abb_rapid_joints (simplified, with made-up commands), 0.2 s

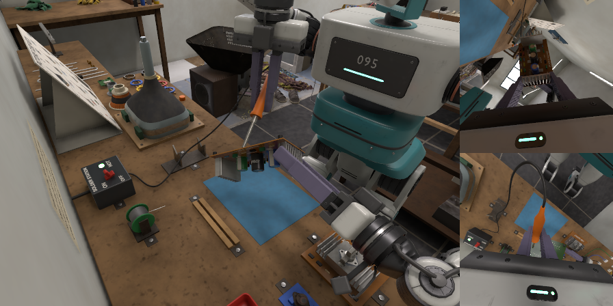R joints 129 28 -97 98 -58 94 -131, 408 -91 225, 8 3 -100, -36 93 0, 19. L joints 91 46 -109 83 17 67 25, 476 47 189, -18 -98 9, 73 -7 68, 69. Torso joints 196. Base. Camera 822 253 517, -53 -57 -63, -73 68 0
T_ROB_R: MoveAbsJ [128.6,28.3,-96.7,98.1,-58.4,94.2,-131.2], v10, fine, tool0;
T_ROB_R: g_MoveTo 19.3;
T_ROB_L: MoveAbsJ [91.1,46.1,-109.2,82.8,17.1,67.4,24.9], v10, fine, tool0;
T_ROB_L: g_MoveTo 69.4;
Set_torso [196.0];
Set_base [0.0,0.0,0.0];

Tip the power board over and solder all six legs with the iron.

T_ROB_R: MoveAbsJ [128.2,28.1,-96.8,97.9,-58.7,93.9,-131.3], v20, fine, tool0;
T_ROB_R: g_MoveTo 0.0;
T_ROB_L: MoveAbsJ [90.9,46.2,-109.0,82.8,17.3,67.4,24.6], v10, fine, tool0;
T_ROB_L: g_MoveTo 59.4;
